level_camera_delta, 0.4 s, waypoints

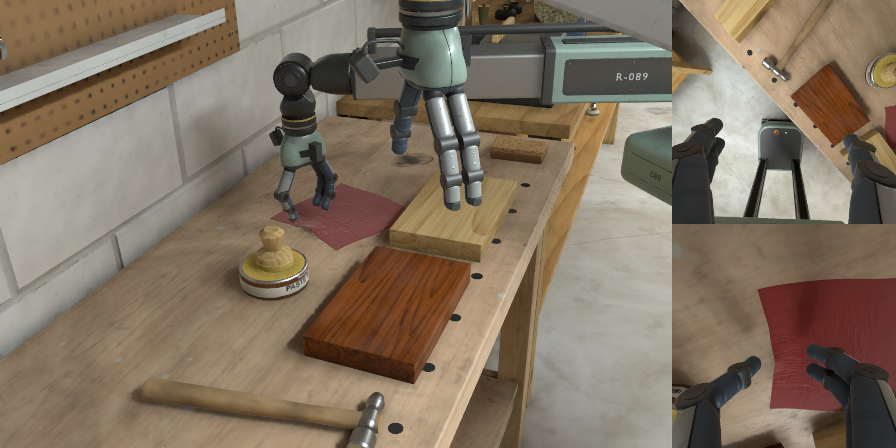R -81 574 1149, 2 100 1, 72 -2 70, 49, tips 0 -34 145, 12 32 146, -12 32 147. L 82 301 687, 0 100 0, -34 0 94, 126, tips 0 75 145, 12 -74 147, -12 -74 147. Camera 615, -2 47 88, 100 5 0

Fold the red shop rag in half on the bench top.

R507507497500501500499t500500500i500501500m500501500 L500500500
